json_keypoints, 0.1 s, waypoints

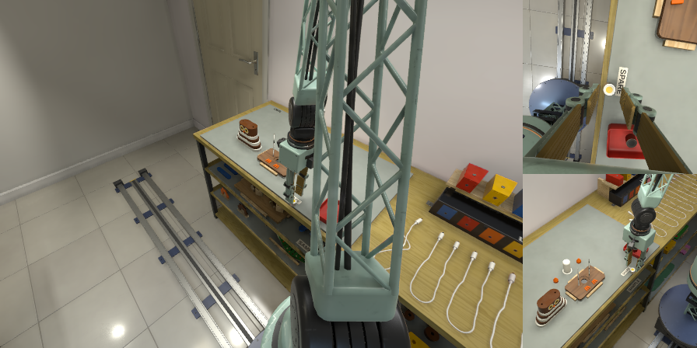R 384 -339 76, -1 -1 -100, 0 -100 1, 44. Camera 41 154 727, 53 -50 -68, -68 -73 0
{"arm": {"points": [385.5, -338.7, 195.7, 384.1, -307.5, 75.6, 384.3, -371.3, 75.9]}}

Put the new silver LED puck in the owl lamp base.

{"arm": {"points": [384.1, -339.6, 189.8, 384.0, -307.3, 70.0, 384.9, -371.0, 69.7]}}
